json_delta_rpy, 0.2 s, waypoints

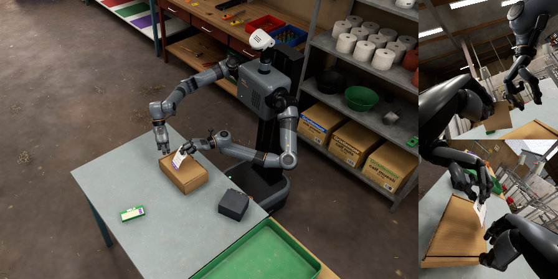R 675 -20 148, 0 0 -100, 38 93 0, 28, tips 17 25 124, 26 69 125, 6 69 125, -13 41 66. L 624 83 185, 74 -29 -60, -64 -7 -76, 0, tips 17 -41 123, 24 -52 125, 6 -56 123, -14 -42 57. Base. Camera 1178 1164 1450, -39 -60 -70, -83 55 0

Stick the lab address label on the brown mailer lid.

{"right": {"position": {"x": 0.1, "y": 3.2, "z": -1.2}, "thumb": {"thumb_x": -0.1, "thumb_y": 0.3, "thumb_z": -0.1}, "index": {"index_x": 0.3, "index_y": -0.7, "index_z": 0.0}, "middle": {"middle_x": 0.0, "middle_y": -0.3, "middle_z": 0.7}, "ring": {"ring_x": -0.1, "ring_y": 0.0, "ring_z": 0.1}}, "left": {"position": {"x": 0.6, "y": 0.3, "z": -23.8}, "rotation": {"roll": -3.5, "pitch": -0.6, "yaw": 4.0}, "thumb": {"thumb_x": 2.6, "thumb_y": -9.0, "thumb_z": -3.0}, "index": {"index_x": -1.0, "index_y": 8.4, "index_z": -3.6}, "middle": {"middle_x": 0.0, "middle_y": 3.0, "middle_z": -1.2}, "ring": {"ring_x": 0.0, "ring_y": 0.0, "ring_z": -0.1}}}
